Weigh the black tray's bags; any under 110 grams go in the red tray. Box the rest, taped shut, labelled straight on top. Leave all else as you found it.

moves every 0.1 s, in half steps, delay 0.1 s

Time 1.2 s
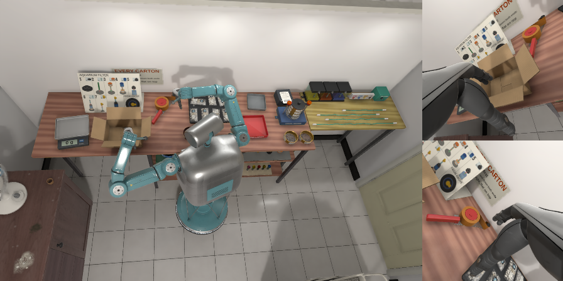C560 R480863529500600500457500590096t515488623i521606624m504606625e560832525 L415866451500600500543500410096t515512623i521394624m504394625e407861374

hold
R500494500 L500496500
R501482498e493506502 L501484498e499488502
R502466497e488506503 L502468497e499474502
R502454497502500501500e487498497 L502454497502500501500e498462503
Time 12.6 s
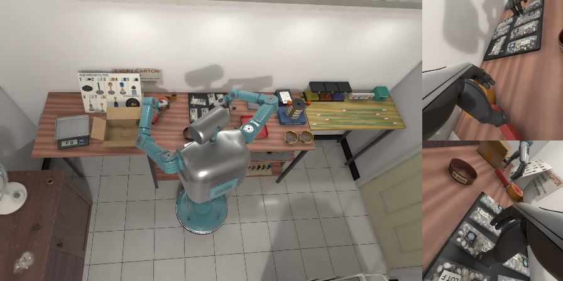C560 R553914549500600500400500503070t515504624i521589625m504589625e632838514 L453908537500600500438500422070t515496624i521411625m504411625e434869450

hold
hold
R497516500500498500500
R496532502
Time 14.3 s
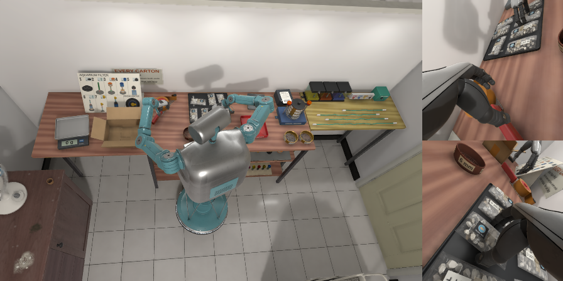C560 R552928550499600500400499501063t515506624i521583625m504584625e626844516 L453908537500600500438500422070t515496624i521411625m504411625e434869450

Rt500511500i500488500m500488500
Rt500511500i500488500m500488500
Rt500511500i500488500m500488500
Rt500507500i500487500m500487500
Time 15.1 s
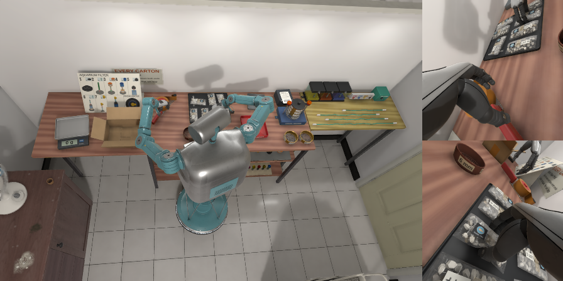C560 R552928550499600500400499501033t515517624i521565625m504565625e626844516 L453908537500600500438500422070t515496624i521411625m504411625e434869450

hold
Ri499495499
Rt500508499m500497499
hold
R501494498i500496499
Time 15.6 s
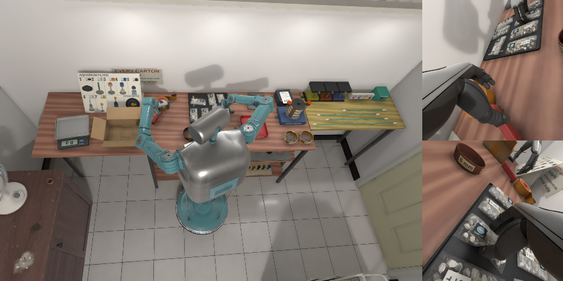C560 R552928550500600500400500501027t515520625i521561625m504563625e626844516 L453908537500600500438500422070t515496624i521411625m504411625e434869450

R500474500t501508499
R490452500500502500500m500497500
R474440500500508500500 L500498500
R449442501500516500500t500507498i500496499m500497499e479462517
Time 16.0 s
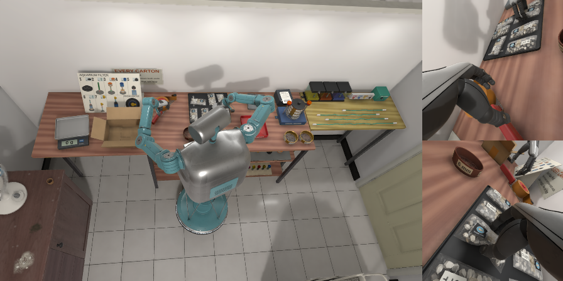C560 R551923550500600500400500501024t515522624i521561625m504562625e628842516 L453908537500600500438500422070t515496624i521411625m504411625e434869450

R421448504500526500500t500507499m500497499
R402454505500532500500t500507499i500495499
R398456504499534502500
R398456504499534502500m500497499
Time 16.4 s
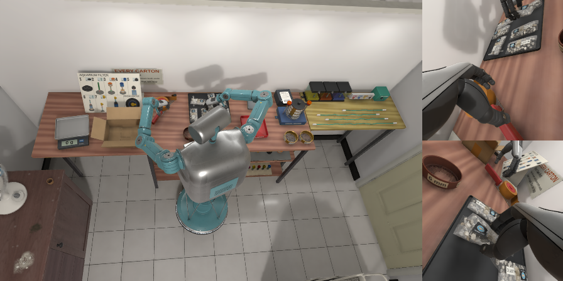C560 R539913550500600500401500515023t515523624i521560625m504561625e620834521 L453908537500600500438500422070t515496624i521411625m504411625e434869450

R398456504500534500500t500507499
R401458504500534500500
R404460504499534502500i500495499m500497499e417482516
R416466503499528502500t500508499e424480509
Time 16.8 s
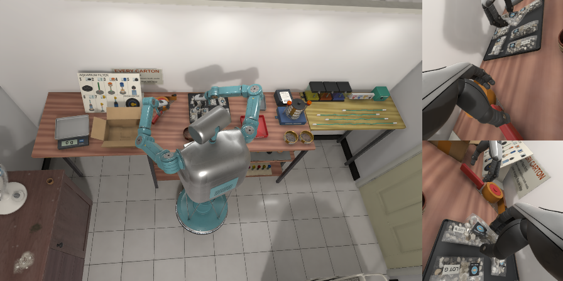C560 R515903551501600500409500541022t515523624i521560625m504560625e603828526 L453908537500600500438500422070t515496624i521411625m504411625e434869450

R438472502502520501500e441486505
R463482502502514501500m500497499
Ri500495499m500496499
hold
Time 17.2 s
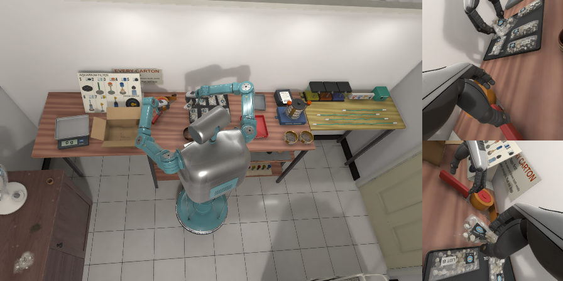C560 R501897551500600500417500555021t515524625i521559625m504560625e590825528 L453908537500600500438500422070t515496624i521411625m504411625e434869450

R500500500t500508498
Ri499494498m500496499
hold
Rt501508499 B499500494
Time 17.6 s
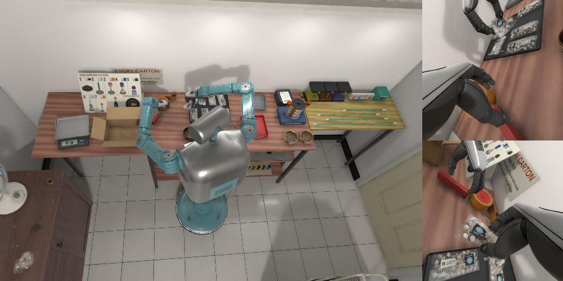C560 R501897551500600500417500556020t515524624i521559626m504559625e590825528 L453908537500600500438500422070t515496624i521411625m504411625e434869450

B498499484
B497498473
B496497462
Rt500509498i500494499 B495497452
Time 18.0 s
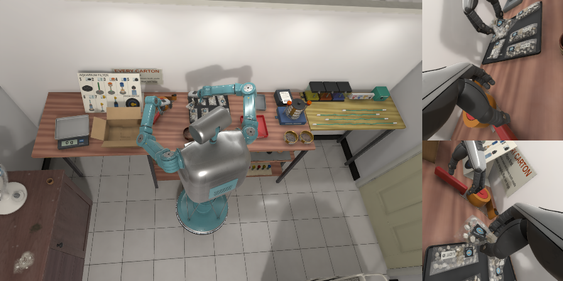C560 R508897552500600500420500559020t515524625i521558625m504558626e595825525 L459908540500600500434500425070t515496624i521411625m504411625e437869454

B494496444
Rm500496499 B493496437
Rt500509498 B492496432
Ri500494498 B492495428
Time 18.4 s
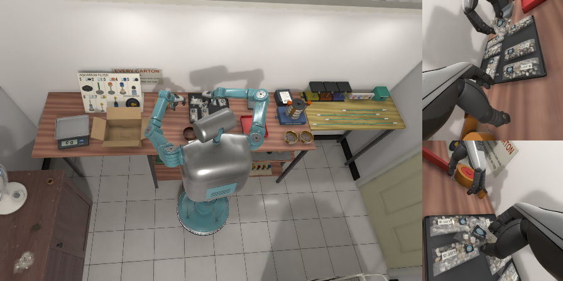C560 R534897554500600500431499572019t515525625i521558626m504558626e616825512 L485908550500600500422500437070t515496624i521411625m504411625e448869469

B492495425
B492495424
Ri499494498 B491496425
B492496428
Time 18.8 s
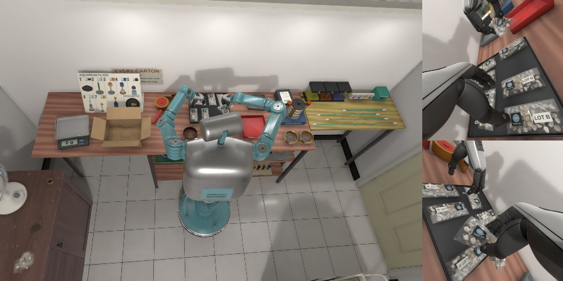C560 R570897549500600501449499586018t515525624i522558626m504558626e640825489 L521908557500600500410500456070t515496624i521411625m504411625e466869486

B493496433
B493496439
B494496446
B495497454
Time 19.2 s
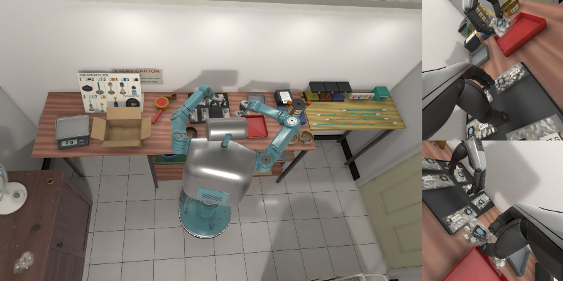C560 R601897537500600501469499595018t515525624i521558626m504558626e656825463 L554908555499600500403499476070t515496624i521411625m504411625e486869498

B496498464
B497498475
B499499486
hold
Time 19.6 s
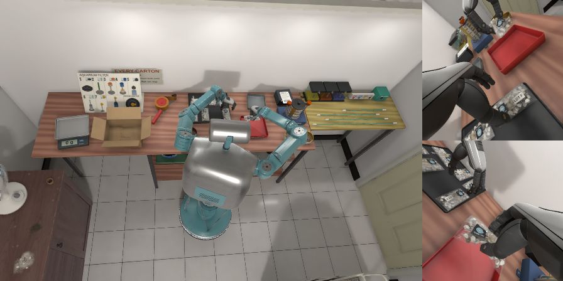C560 R616897527500600501480499598018t515525624i521558626m504558626e663825448 L572908551500600500401500488070t515496624i521411625m504411625e498869502

hold
hold
hold
hold
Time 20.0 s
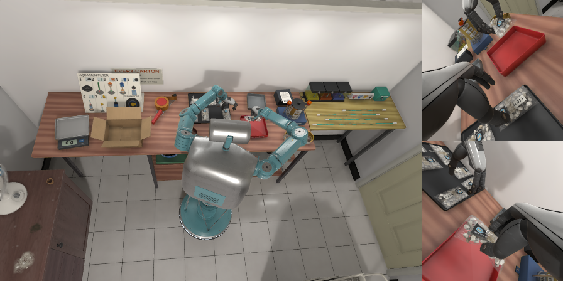C560 R617897527500600500481500598018t515525624i521558626m504558626e663825447 L573908551500600500401500489070t515496624i521411625m504411625e498869502

hold
hold
L498512499
L497526500500498500500
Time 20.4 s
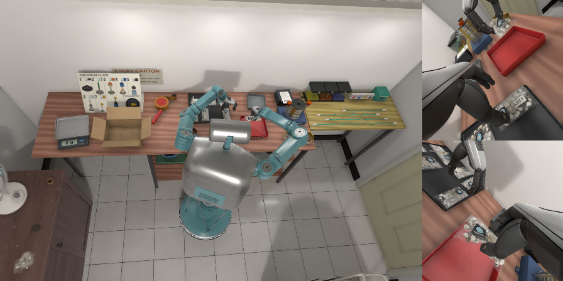C560 R617897527500600501481500598018t515525624i521558626m504558626e663825447 L574908550500600500401500489070t515496624i521411625m504411625e498869502

L496532499500496500500
L497526498
L498516499
hold
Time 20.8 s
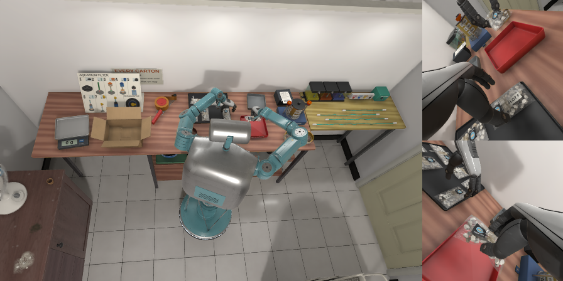C560 R617897527500600501481499598018t515525624i521558626m504558626e663825447 L573914550500600500401500487070t515496624i521411625m504411625e498872501

hold
hold
L498518499
L498538499
L496546499500502500500
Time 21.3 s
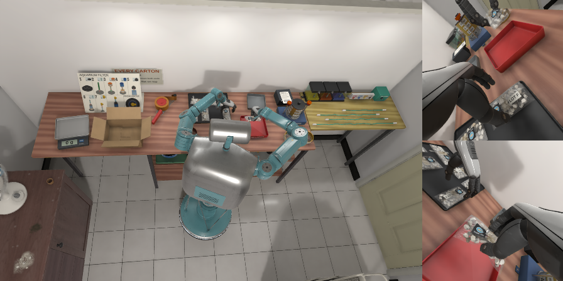C560 R617897527500600501481499598018t515525624i521558626m504558626e663825447 L573914550500600500401500487070t515496624i521411625m504411625e498872500

L496542499t500497500i500503500m500503500
L496534499i500502500m500501500
L493526499t500492500i500504500m500502500
L488516499t500499500i500501500
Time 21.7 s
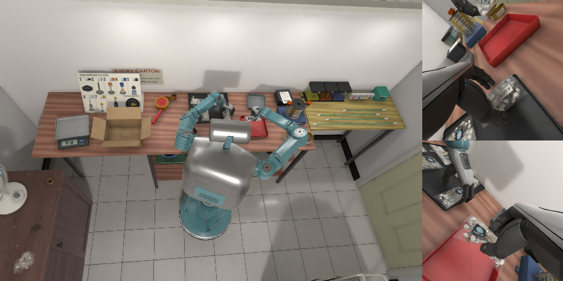C560 R617897527500600501481500598018t515525624i521558626m504558626e663825447 L572924550500600500401500488066t515494624i521413625m504412625e499875499

L484506498t500496500i500504500m500502500
L478504498t500502500i500501500m500503500
L478504498
L491504498t500502500m500502500
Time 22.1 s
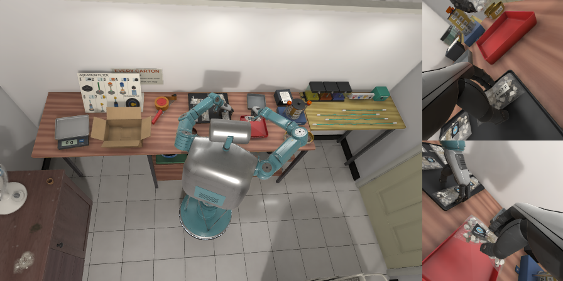C560 R617897527500600501481499598018t515525624i521558626m504558626e663825447 L569926550500600500401500488061t515490624i521415625m504413625e496877498

L500508500
L507510501
L509510502
hold
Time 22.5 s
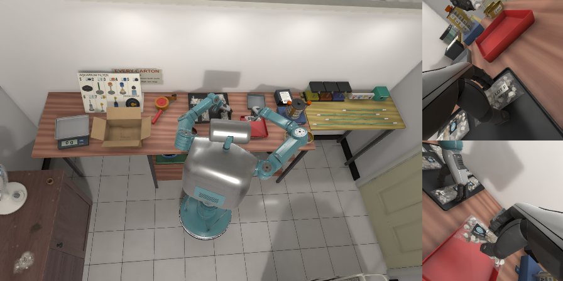C560 R617897527500600501481499598018t515525624i521558626m504558626e663825447 L568928550500600500401500488062t515492624i521415625m504415625e496877497

Lm500498500
Li500499500
Lt500494500i500506500m500505500
Lt500488500i500511500m500512500
Lt500488500i500512500
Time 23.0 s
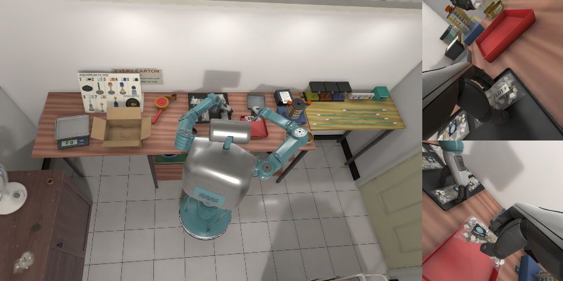C560 R617897527500600501481499598018t515525624i521558626m504558626e663825447 L569928550500600500401500488058t515490624i521417625m504418625e497877497

Lt500488500i500512500m500512500
Lt500489500i500512500m500512500
Lt500497500i500513500m500512500
Lt500503500i500513500m500513500
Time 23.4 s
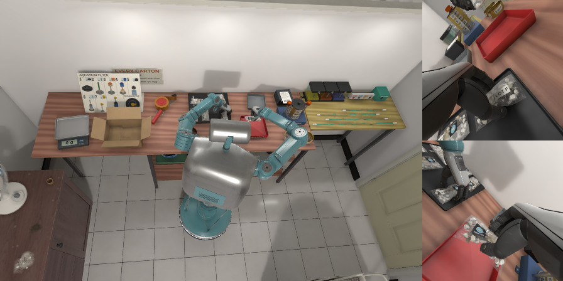C560 R617897527500600501481499598018t515525624i521558626m504558626e663825447 L569927550500600500401500488037t515482625i521430626m504431626e497877498

Lt500494499i500504499m500502499
Lt501488498i500504498m500501498
Lt501486498i500503498m500500498
L498506499
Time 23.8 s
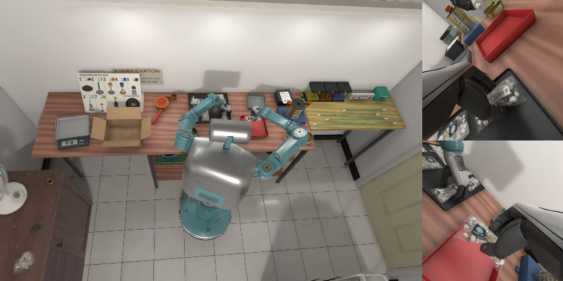C560 R617897527500600501481499598018t515525624i521558626m504558626e663825447 L569928550500600500401500488029t515480624i521436625m504435625e497877498

hold
hold
R493486509500504500500 L498488499
R484470518500508500500 L498468499
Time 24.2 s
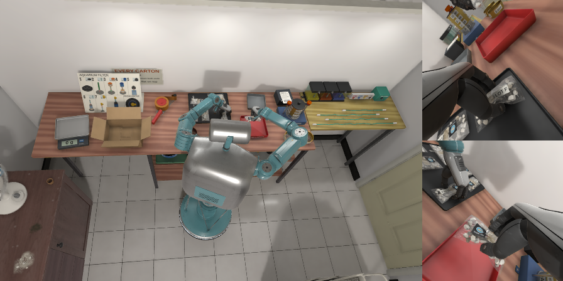C560 R617897527500600500481500598018t515525624i521558626m504558626e663825447 L569928550500600500401500488025t516476624i521437625m504435625e497877498

R474448528500512500500 L492448497m500503500
R467436535500516500500 L483438489
R462428539500518500500 L463434479
R463434537500518500500e453464532 L445436470t500494499i500503499m500503499e463498502
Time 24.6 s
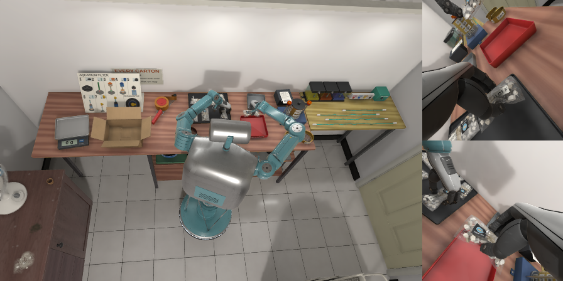C560 R611886533500600500491500600018t515525624i521558626m504558626e658821451 L567917548500600500401500488025t516476624i521437625m504435626e493875499

R471446531500514500500 L434438461e419492493
R481462521500510500500 L431438459
R490482510 L429440458
L432436460
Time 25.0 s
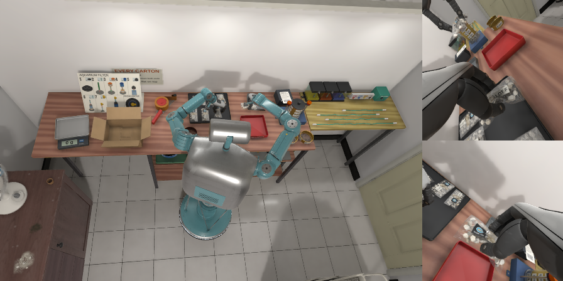C560 R606876539500600500500500600018t515525624i521558626m504558626e650816456 L553904540500600501401500488024t516476624i521438625m504436625e477874497

L432438460
L432438460
L434442464
L440446466
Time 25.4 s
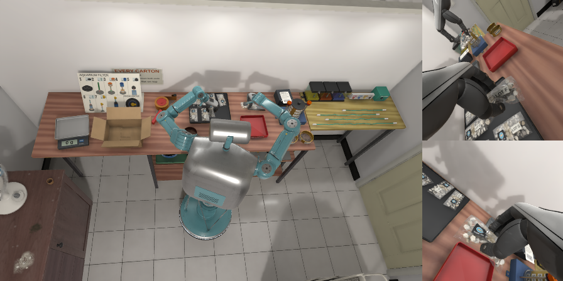C560 R606875539500600500500500600018t515525624i521558626m504558626e649815457 L538890532500600501401500488024t516475624i521438625m504436625e462869494

L454458474
L469470481
L485484491
hold
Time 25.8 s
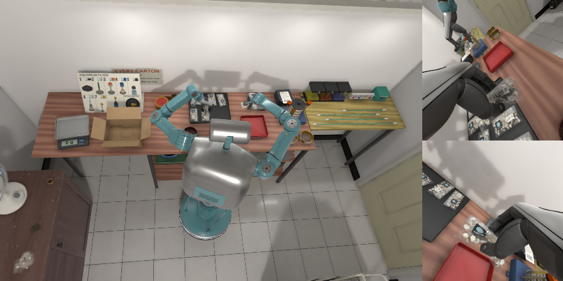C560 R606875539500600500500500600018t515525624i521558626m504558626e650815457 L530883527500600500401500488024t516475624i521438625m504436625e453865490

hold
hold
B499503504
L500500500 B497514516
B493528532
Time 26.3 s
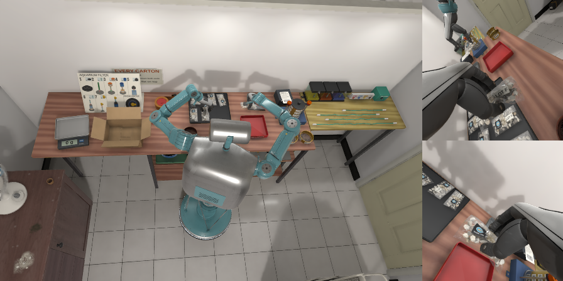C560 R605875539500600500500500600018t515525624i521558626m504558626e649815457 L529882526500600500401500488024t516475624i521438625m504436625e451864490

B489540547
B485549558
B483554563
B483555564
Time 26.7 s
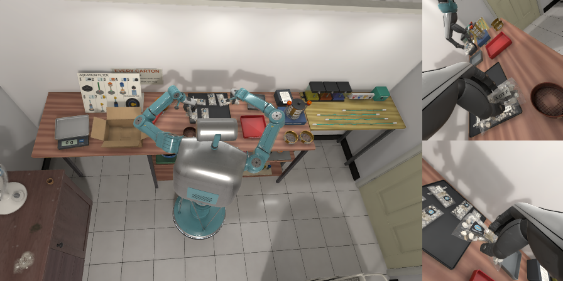C560 R569876547500600500486500599018t515525624i521558626m504558626e624815471 L495882524500600500403500474024t516475624i521438625m504436625e424864477

B485551561
B487544553
B490534540
B494521525
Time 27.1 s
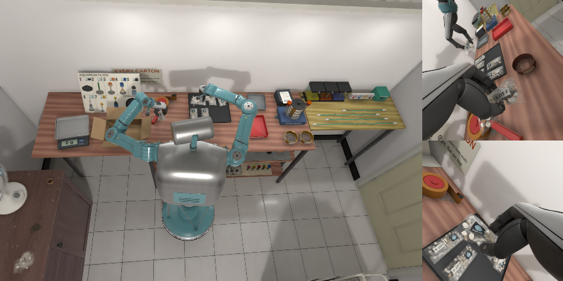C560 R517875548500600500468500595018t515525624i521558626m504558626e585815484 L449882512500600500410500457024t516475624i521438625m504436625e388864453

B498508511
B502508511
B504520524
B504536541
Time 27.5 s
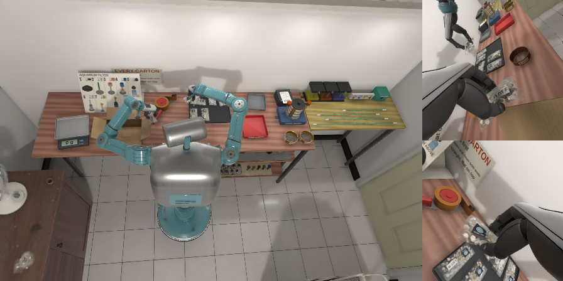C560 R503875548500600500463500593018t515525624i521558626m504558626e574815488 L437882507500600500413500451024t516475624i521438625m504436625e378864444

B504548554
B505555562
B505558565
B505556563
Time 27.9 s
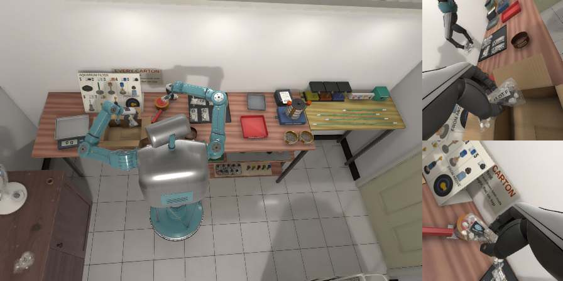C560 R459875547500600500448500586018t515525624i521558626m504558626e540815499 L401882497500600500421500438023t516475624i521438625m504436625e353864426

B504549556
B503538545
B502525530
B501512514
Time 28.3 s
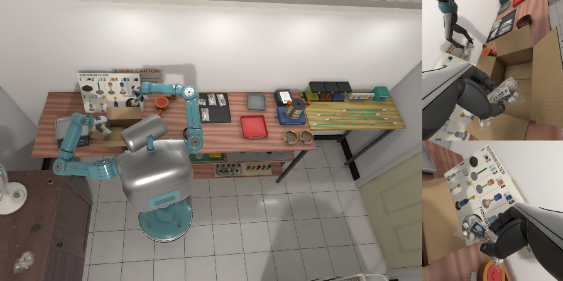C560 R411875537500600500434500575018t515525624i521558626m504558626e499815504 L362883478500600500433500426023t516475624i521438625m504436625e329864400

B503507509
B509514519
B515527536
B520539551
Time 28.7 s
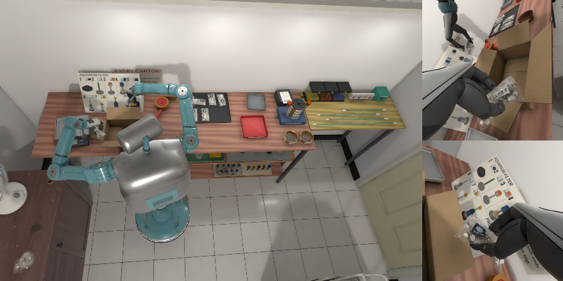C560 R400875535499600500431499572018t515525624i521558626m504558626e488815506 L355882473499600500437499422023t516475624i521438625m504436625e323864393

B524548561
B526552565
B525551564
B523546559
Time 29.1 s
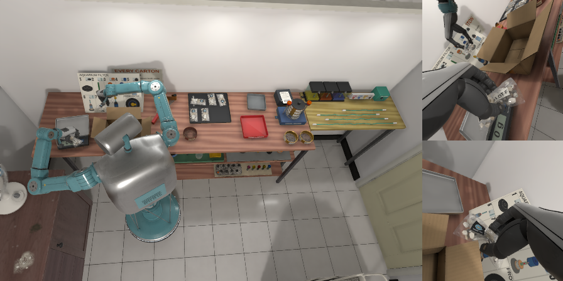C560 R359875526500600500420500561018t515525624i521558626m504558626e445815511 L324882457500600500450500414023t516475624i521438625m504436625e303864370

B519538550
B514528536
B508515520
hold
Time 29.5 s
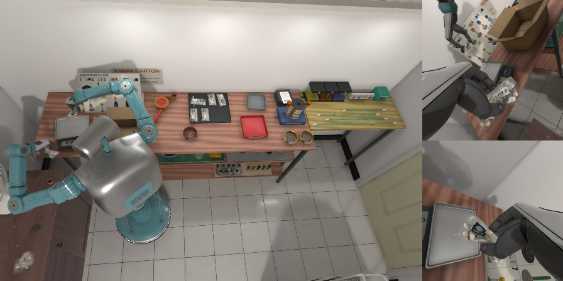C560 R314876506500600500411500545018t515525624i521558626m504558626e408815509 L291883432500600500466500406023t516475624i521438625m504436625e289864347

hold
hold
hold
hold
